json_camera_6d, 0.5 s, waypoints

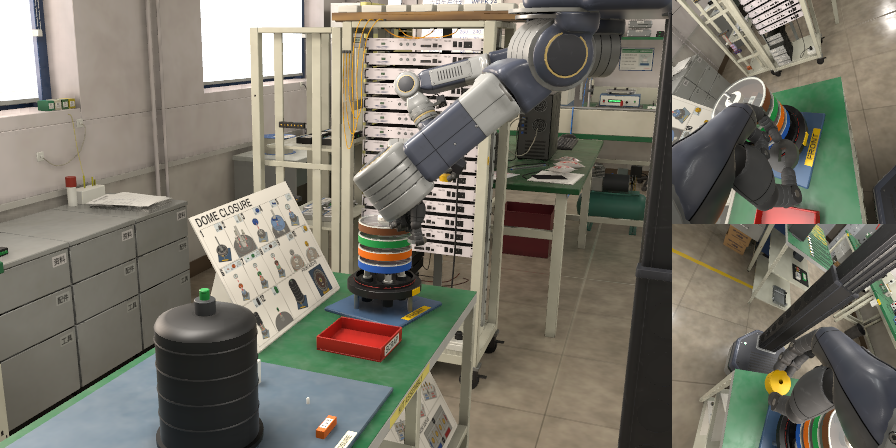R 273 -123 1787, 0 97 25, 71 17 -68, 24, tips 14 25 124, 23 64 125, 6 64 126, -10 42 56, -22 42 51. L 170 40 1518, 14 96 25, 4 25 -97, 21, tips 17 -22 107, 17 -72 107, 6 -45 62, -10 -43 56, -22 -42 51. Base. Camera 611, 0 -97 -25
{"right": {"position": [0.273, -0.123, 1.787], "rotation": [0.701, -0.175, 0.691, 0.713, 0.175, -0.679], "gripper": 0.024, "thumb": [0.014, 0.025, 0.124], "index": [0.023, 0.064, 0.125], "middle": [0.006, 0.064, 0.126], "ring": [-0.010, 0.042, 0.056], "little": [-0.022, 0.042, 0.051]}, "left": {"position": [0.170, 0.040, 1.518], "rotation": [0.989, -0.147, 0.007, 0.044, 0.248, -0.968], "gripper": 0.021, "thumb": [0.017, -0.022, 0.107], "index": [0.017, -0.072, 0.107], "middle": [0.006, -0.045, 0.062], "ring": [-0.010, -0.043, 0.056], "little": [-0.022, -0.042, 0.051]}, "base": [0.000, 0.000, 0.000]}

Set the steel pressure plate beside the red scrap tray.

{"right": {"position": [0.273, -0.123, 1.787], "rotation": [0.701, -0.175, 0.691, 0.713, 0.175, -0.679], "gripper": 0.009, "thumb": [0.015, 0.042, 0.120], "index": [0.023, 0.055, 0.122], "middle": [0.006, 0.057, 0.123], "ring": [-0.011, 0.042, 0.056], "little": [-0.021, 0.042, 0.051]}, "left": {"position": [0.185, 0.176, 1.518], "rotation": [0.965, -0.196, 0.177, 0.221, 0.236, -0.946], "gripper": 0.006, "thumb": [0.017, -0.031, 0.104], "index": [0.018, -0.063, 0.105], "middle": [0.006, -0.045, 0.062], "ring": [-0.010, -0.043, 0.056], "little": [-0.022, -0.042, 0.051]}, "base": [0.000, 0.000, 0.000]}
